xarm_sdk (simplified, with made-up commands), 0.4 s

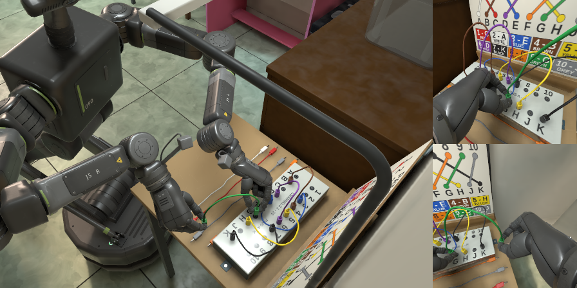R 545 -233 168, 44 28 -85, 54 -84 0, 1, tips 16 35 124, 16 58 126, 6 45 63, -10 43 56, -22 41 51. L 641 -106 84, 22 -47 -85, -91 -42 0, 1, tips 15 -35 125, 16 -58 126, 7 -45 63, -10 -43 56, -22 -42 51. Base. Camera 714 -543 900, -24 57 -79, 92 39 0
right.set_servo_cartesian([545.3, -233.5, 167.5, -179.9, -31.4, 32.5])
right.set_gripper_position(7)
right.move_thumb(15.5, 35.5, 124.1)
right.move_index(16.0, 57.7, 125.7)
right.move_middle(6.2, 44.8, 62.6)
right.move_ring(-10.0, 43.2, 55.8)
right.move_little(-21.9, 41.4, 50.7)
left.set_servo_cartesian([641.5, -106.0, 83.8, -179.9, -31.5, -65.5])
left.set_gripper_position(8)
left.move_thumb(15.4, -35.4, 124.6)
left.move_index(15.8, -57.7, 125.7)
left.move_middle(6.6, -44.7, 62.7)
left.move_ring(-10.2, -43.0, 55.8)
left.move_little(-22.0, -42.3, 50.7)
base.move(0.0, 0.0, 0.0)

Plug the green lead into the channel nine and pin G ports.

right.set_servo_cartesian([545.2, -233.5, 167.6, -179.9, -31.4, 32.5])
right.set_gripper_position(0)
right.move_thumb(16.1, 45.0, 121.1)
right.move_index(17.7, 47.9, 122.3)
right.move_middle(6.1, 45.0, 63.2)
right.move_ring(-10.2, 43.4, 55.7)
right.move_little(-21.5, 41.4, 50.7)
left.set_servo_cartesian([640.9, -105.7, 76.7, -179.9, -31.5, -65.5])
left.set_gripper_position(0)
left.move_thumb(16.0, -44.4, 122.1)
left.move_index(17.1, -48.7, 122.5)
left.move_middle(6.5, -44.9, 63.3)
left.move_ring(-10.6, -42.5, 55.6)
left.move_little(-21.6, -42.3, 50.6)
